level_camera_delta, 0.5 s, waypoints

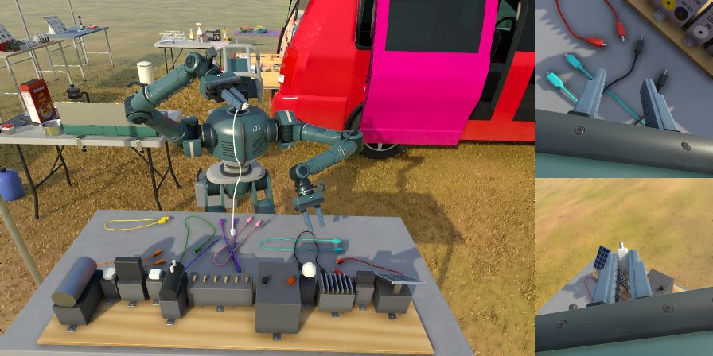R -64 288 852, 66 33 -68, -72 0 -70, 12. L 196 769 922, 31 77 -56, -88 0 -48, 42. Base. Camera 894, 1 52 85, 100 -2 0

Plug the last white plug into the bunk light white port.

R500500500500500500488 B500500500
